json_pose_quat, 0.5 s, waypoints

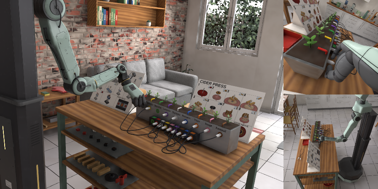R 590 -194 933, 25 -8 -97, -32 -95 -1, 14, tips 22 32 129, 23 78 130, 8 52 83, -13 51 73. Base. Camera -738 -1023 1468, 82 50 -28, 54 -84 5
{"arm": {"position": [0.590, -0.194, 0.933], "rotation": [0.017, 0.978, -0.164, 0.129], "gripper": 0.014, "thumb": [0.022, 0.032, 0.129], "index": [0.023, 0.078, 0.130], "middle": [0.008, 0.052, 0.083], "ring": [-0.013, 0.051, 0.073]}, "base": [0.000, 0.000, 0.000]}

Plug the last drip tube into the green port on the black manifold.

{"arm": {"position": [0.587, -0.192, 0.950], "gripper": 0.012, "thumb": [0.022, 0.034, 0.128], "middle": [0.007, 0.053, 0.089], "ring": [-0.013, 0.048, 0.079]}}
